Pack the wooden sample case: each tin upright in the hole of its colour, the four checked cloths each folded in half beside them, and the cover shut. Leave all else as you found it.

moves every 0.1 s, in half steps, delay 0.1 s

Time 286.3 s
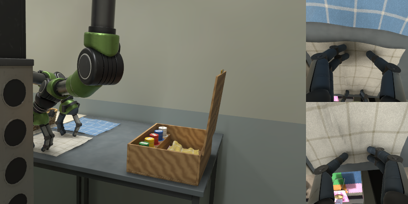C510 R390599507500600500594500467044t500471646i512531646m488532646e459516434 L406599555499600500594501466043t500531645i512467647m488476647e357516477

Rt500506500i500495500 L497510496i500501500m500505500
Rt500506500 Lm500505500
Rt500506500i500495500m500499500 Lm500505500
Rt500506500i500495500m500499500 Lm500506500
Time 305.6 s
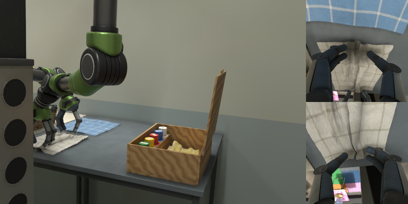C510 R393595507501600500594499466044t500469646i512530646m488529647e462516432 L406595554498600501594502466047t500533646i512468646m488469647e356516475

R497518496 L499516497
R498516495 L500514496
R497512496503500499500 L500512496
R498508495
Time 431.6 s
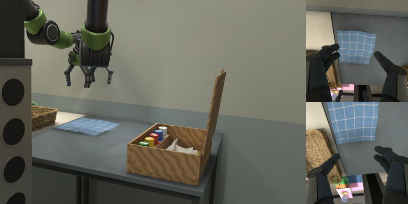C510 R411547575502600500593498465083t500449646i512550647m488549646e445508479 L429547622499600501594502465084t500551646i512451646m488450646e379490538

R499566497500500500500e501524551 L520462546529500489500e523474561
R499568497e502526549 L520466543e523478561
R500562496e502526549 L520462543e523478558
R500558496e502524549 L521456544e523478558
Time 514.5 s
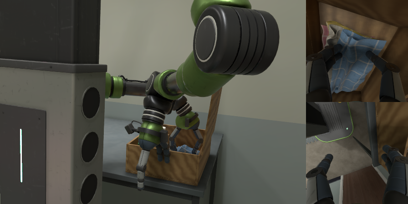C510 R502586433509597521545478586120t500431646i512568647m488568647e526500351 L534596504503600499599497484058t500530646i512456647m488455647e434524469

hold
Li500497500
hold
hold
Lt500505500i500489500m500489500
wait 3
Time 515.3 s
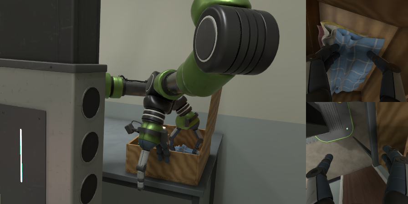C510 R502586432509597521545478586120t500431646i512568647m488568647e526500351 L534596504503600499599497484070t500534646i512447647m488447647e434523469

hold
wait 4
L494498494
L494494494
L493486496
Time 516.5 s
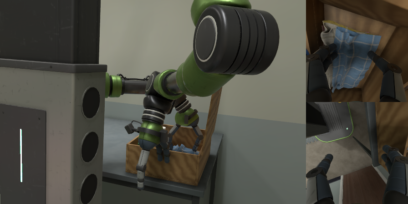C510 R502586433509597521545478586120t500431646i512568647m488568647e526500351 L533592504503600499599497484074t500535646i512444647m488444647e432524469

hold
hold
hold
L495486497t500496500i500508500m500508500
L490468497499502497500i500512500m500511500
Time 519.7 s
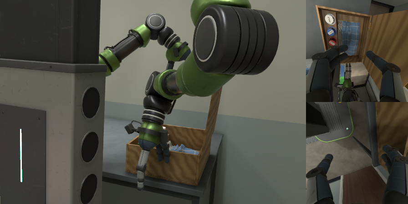C510 R502586433509597521545478586120t500431646i512568647m488568647e526500351 L527528500523597492593476471044t500531646i512470646m488470646e431524470

L515412474497504489500
L519414469498504492500
L526418466498504492500
L533424461498502492500
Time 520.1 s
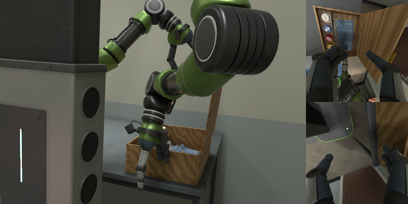C510 R502586433509597521545478586120t500431646i512568647m488568647e526500351 L530513497528595490590470469044t500531646i512470646m488470646e438521473

L546438455
L558452450
L568468444499502497500
L570482443
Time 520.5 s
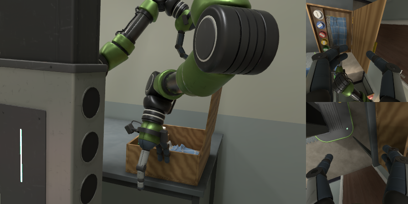C510 R502586433509597521545478586120t500431646i512568647m488568647e526500351 L538502490531594489589467469044t500531646i512470646m488470646e447517472

L562492450
L547496460
L528498474
hold
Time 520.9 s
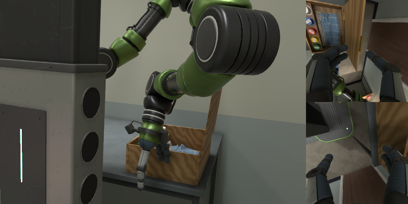C510 R502586432509597521545478586120t500431646i512568647m488568647e526500351 L548501482532594489589466469044t500531646i512470646m488470646e453514470

hold
hold
L501510494t500496500i500503500m500504500
L507522492t500495500i500504500m500505500
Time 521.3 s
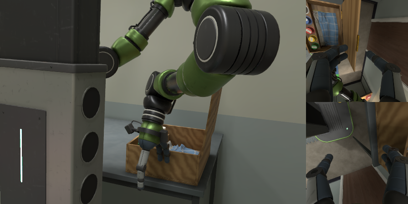C510 R502586433509597521545478586120t500431646i512568647m488568647e526500351 L549501482532594489589466469043t500530646i512471646m488471646e453514470

L513538489i500504500
L517548489t500494498i500504499m500504499
L517558489502498501500t500499500i500501500m500501500
L515560490
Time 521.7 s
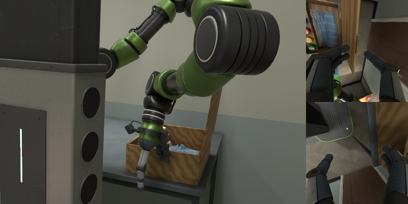C510 R502586433509597521545478586120t500431646i512568647m488568647e526500351 L552508481532594489589466469032t500524645i512475646m488475646e451515468

L512562491i500500501
L509562491501500498500
L507554492
L504542493
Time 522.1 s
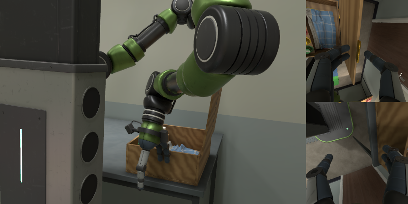C510 R502586433509597521545478586120t500431646i512568647m488568647e526500351 L554517480532594489589466469034t500526645i512475647m488475646e448518467

L501528494
hold
hold
L497502496
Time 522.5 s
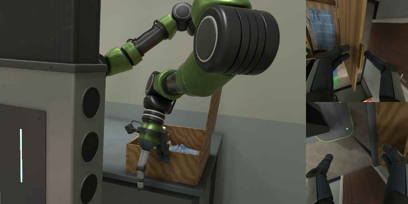C510 R502586433509597521545478586120t500431646i512568647m488568647e526500351 L555521480532594489589466469034t500526645i512475647m488475646e446518466

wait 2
L495500497t500495500i500505500m500504500
L489500499498500499500
L483500502499500497500t500495500i500505500m500504500
L477498504498500495500t500497500i500504500m500504500
L475498504498502495500t500495498i500504499m500504499
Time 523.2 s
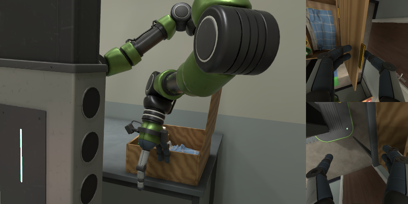C510 R502586433509597521545478586120t500431646i512568647m488568647e526500351 L553520480533594489589465470024t500521645i512480647m488479646e444519467

L474500502498502495500t500499500i500502500m500502500
L474500502t500496499i500503499m500502500
L473502503497500496500t500491497i500506498m500506498
L475502504498500495500t500501500i500499500m500500501
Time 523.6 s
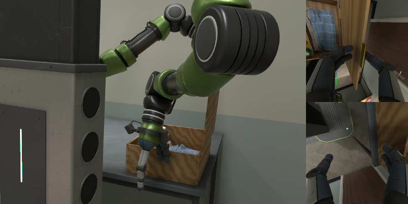C510 R502586433509597521545478586120t500431646i512568647m488568647e526500351 L549520482536592488587462470018t500517645i512483646m488482646e440521467

L475502504m500499501
L477502504499500497500t500505502
L483502502499500497500
L489502499
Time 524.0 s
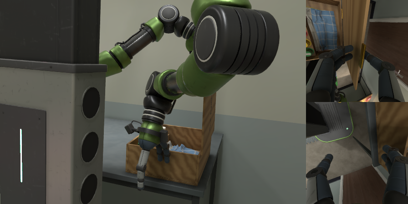C510 R502586433509597521545478586120t500431646i512568647m488568647e526500351 L546520483538591487586459470019t500519645i512482646m488482647e437523467

hold
L496502495
hold
hold
hold
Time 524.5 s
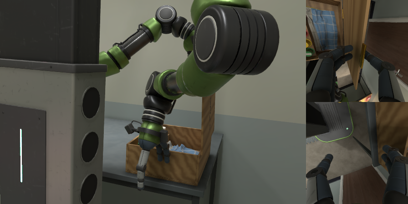C510 R502586433509597521545478586120t500431646i512568647m488568647e526500351 L545520483539591486586459470020t500519645i512482646m488482647e436523467

hold
L498502495
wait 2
L488504498499500497500
L476506503498500495500
L459508507498500492500
L448510512499500490500
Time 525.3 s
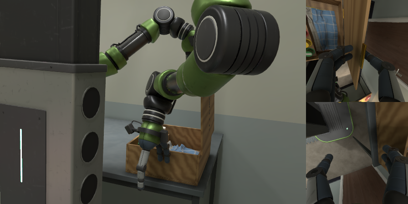C510 R502586433509597521545478586120t500431646i512568647m488568647e526500351 L542520484541590486585456471020t500519645i512482646m488482647e432524466

L439514514497500489500
L437518515495500488500
L437520515495500488500
L438522516497500489500
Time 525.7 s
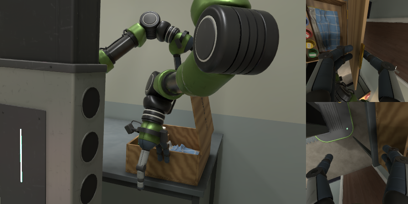C510 R502586433509597521545478586120t500431646i512568647m488568647e526500351 L532522487548586484582450472020t500519645i512482646m488482647e421528464

L439526514497500489500
L441528515497500489500
L441532515495500488500
L444534515495500488500
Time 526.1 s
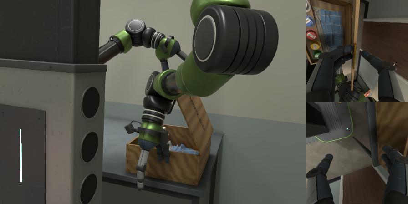C510 R502586433509597521545478586120t500431646i512568647m488568647e525500351 L522526491553583482578444473020t500519645i512482646m488482647e410529460

L445538513495500488500
L448542512497500489500
L449544513498500487500
L450546511498500487500
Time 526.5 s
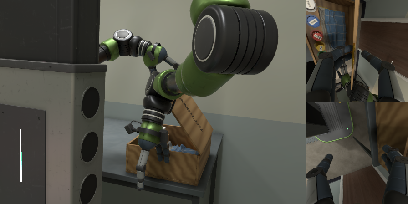C510 R502586433509597521545478586120t500431646i512568647m488568647e525500351 L514532494559578480574438474020t500519645i512482646m488482647e400530455

L453548511495500488500
L456552510495500488500
L458554509495500488500
L460556510497500489500
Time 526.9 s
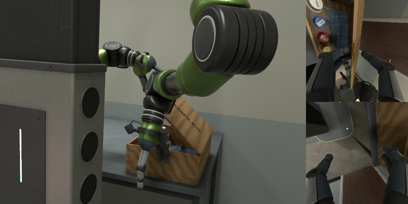C510 R502586433509597521545478586120t500431646i512568647m488568647e525500351 L506540496564573477569432476020t500519645i512482646m488482647e394529448

L461556508497500489500
L464558507497500489500
L467560507495500488500
L469562506496500486500
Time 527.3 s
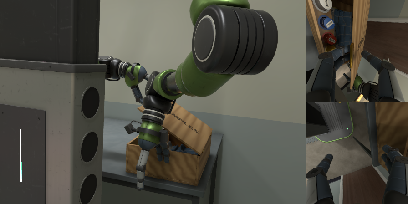C510 R502586433509597521545478586120t500431646i512568647m488568647e525500351 L500549498569568476564427478020t500519645i512481646m488482647e392528444

L469562506498500487500
L468560508497500489500i500501500
L471550507498500492500
L475538504497500494500
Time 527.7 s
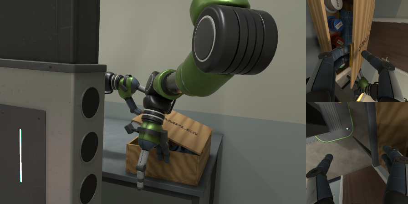C510 R502586433509597521545478586120t500431646i512568647m488568647e525500351 L496558500574563474559422479020t500519645i512481646m488482647e392528441

L484524500i500502500
L492514498499500497500m500501499
hold
Li500501500
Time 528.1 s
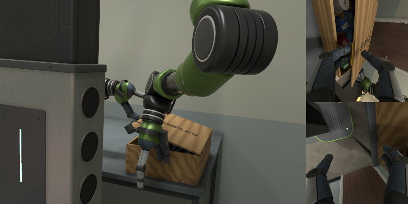C510 R502586433509597521545478586120t500431646i512568647m488568647e525500351 L494561501575561474557421480020t500519645i512482647m488482646e392528441

hold
hold
Lm500500501
hold
hold
L500504496
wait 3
L497504498
L496508500i500502499
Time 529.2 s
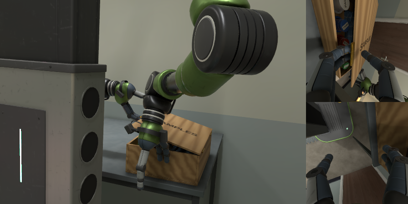C510 R502586433509597521545478586120t500431646i512568647m488568647e525500351 L494561500575561474557421480020t500519645i512482647m488481647e392528441

L493512501
L491516500499500497500
L488516500
L488518500499500497500
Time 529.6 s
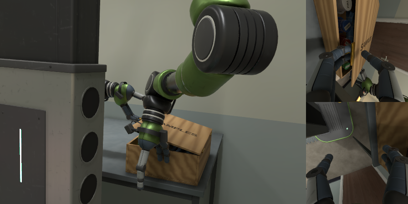C510 R502586433509597521545478586120t500431646i512568647m488568647e525500351 L493563501575560474557420480020t500519645i512482647m488482647e393528441

L488520500499500497500
L491520500499500497500
L491520500500500496500
L494520499
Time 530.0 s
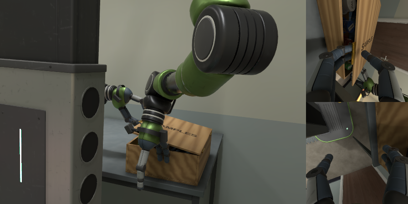C510 R502586433509597521545478586120t500431646i512568647m488568647e525500351 L491566502577559473555419481020t500519645i512482647m488482647e394528441

L494522499497500496500i500501500
L494522499497500496500
L494522499
L495522497499500497500
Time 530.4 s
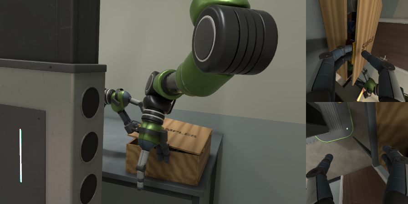C510 R502586433509597521545478586120t500431646i512568647m488568647e525500351 L491569502578557473554418482020t500519645i512482647m488482647e394528442

L496522495499500497500
L497522496500500496500i500501499
L497522496
L497522496499500497500
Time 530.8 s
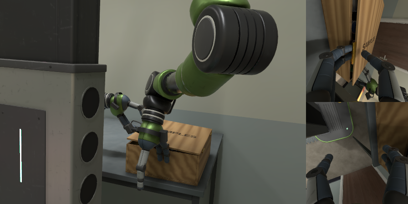C510 R502586433509597521545478586120t500431646i512568647m488568647e525500351 L490572502579555473552416482020t500519645i512482646m488482647e395528443

L497522498499500497500
L497520498
L499518497499500497500
L499514497
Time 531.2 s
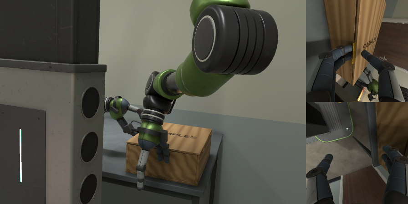C510 R502586433509597521545478586120t500431646i512568647m488568647e525500351 L490575502580554472551416482020t500519645i512482646m488482647e396529444

L499510497
Li500500501
hold
hold
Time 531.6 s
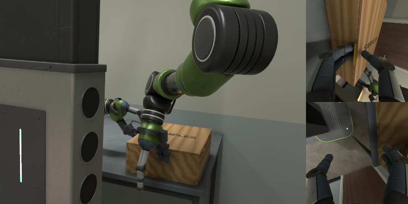C510 R502586433509597521545478586120t500431646i512568647m488568647e525500351 L490576502580553472550415483020t500519645i512482647m488482647e396529444

L497506496
L497510496
L497512498
L497510498
L497508496
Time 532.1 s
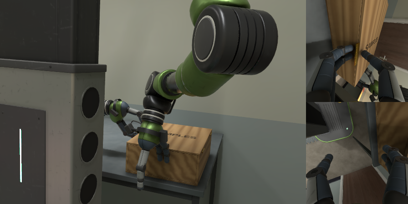C510 R502586433509597521545478586120t500431646i512568647m488568647e525500351 L490578502580553472550415483020t500519645i512482647m488482647e396529445

L497506496
hold
hold
L491498500t500504500i500496499m500497499
L481492501t500512500i500488499m500488499
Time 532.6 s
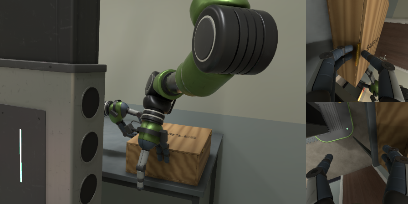C510 R502586433509597521545478586120t500431646i512568647m488568647e525500351 L490578502580553472550415483020t500519645i512482647m488482647e396529445

L469484506t500520500i500480500m500480500
L458478509t500525500i500474500m500475500
L453474511501500503500t500527500i500472500m500473500
L452474512502500505500t500527500i500473500m500473500
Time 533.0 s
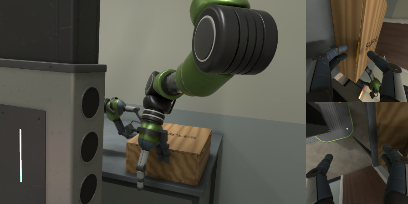C510 R502586433509597521545478586120t500431646i512568647m488568647e525500351 L485575504580553472550415483065t500542646i512460647m488460647e397528442

L451474514504500509500t500520500i500477500m500476500
L449476513504500509500t500514499m500485499
L449476513503500511500
L449476513503500511500
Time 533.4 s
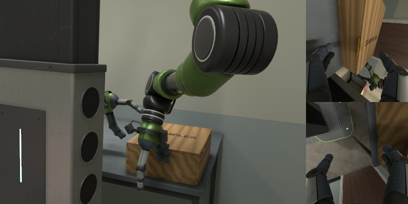C510 R502586433509597521545478586120t500431646i512568647m488568647e525500351 L477570506577557473554418481116t500567646i512434647m488434647e397528439

L448474515504500509500
L448476515504500509500
L449476513504500509500
L452476512503500511500
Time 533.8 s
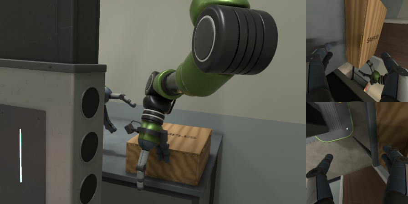C510 R502586433509597521545478586120t500431646i512568647m488568647e525500351 L469566509574562475559422480119t500569645i512433647m488432646e399528437

L457480511504500509500
L466484508502500508500
L477492504
hold
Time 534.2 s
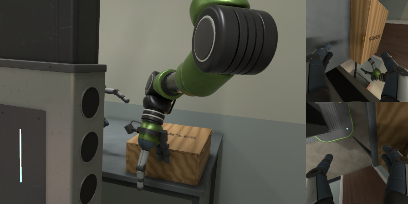C510 R502586433509597521545478586120t500431646i512568647m488568647e525500351 L462562512571567476563425478119t500569645i512433647m488432646e401528437

hold
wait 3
L495504497
hold
hold
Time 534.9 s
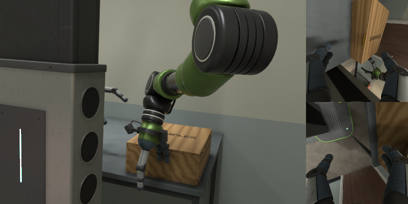C510 R502586433509597521545478586120t500431646i512568647m488568647e525500351 L461562512570567476563426478119t500569645i512433647m488432646e401528437

L497502498
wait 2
R482500495 L497498498
R482490495e433524522 L497488498e501496551
R482474495e433506522 L497472498e501478551
R482456495e433490522 L497456496e501462551
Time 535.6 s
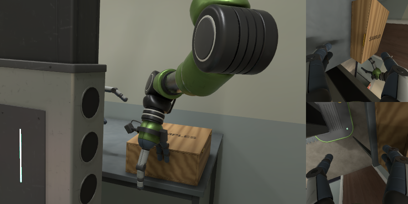C510 R502584433509597521545478586120t500431646i512568647m488568647e525498351 L461560512570567476563426478119t500569645i512433647m488432646e401526437

R482442495e436482521 L496442495e501454551
R482440495e436480521 L496438495e501454551
R482442495e434482520 L496440495e503454552
R482448495e433484522 L497448496e502456554
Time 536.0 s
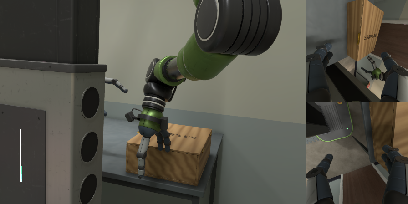C510 R502575433509597521545478586120t500431646i512568647m488568647e526489351 L461551512570567476563426478119t500569645i512433647m488432646e401517437

R481450494e432486524 L497450496e502456554
R481452494e432486524 L497452498e501456556
R481452494e430486523 L495450497e501456556
R481454494e429488525 L495452497e503456557
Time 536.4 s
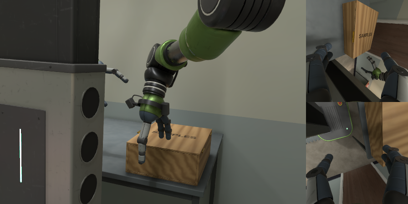C510 R502565433509597520545478586120t500431646i512568647m488568647e527480351 L462541512570567476563426478119t500569645i512433647m488432646e401508437

R481462494e428490526 L496462495e503456557
R481478494e426504525 L497478496e502470558
L497492496
hold
